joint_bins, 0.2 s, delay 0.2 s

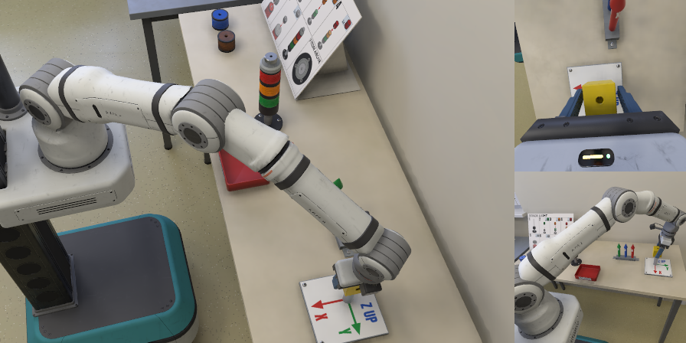R joints 45 63 57 12 71 -138, 566 -448 104, 1 26 -97, 100 -4 0, 64. Torso joints 483. Camera 223 -891 1184, 17 56 -81, 96 -26 2

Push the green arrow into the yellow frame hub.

131 115 140 139 123 135 148 128
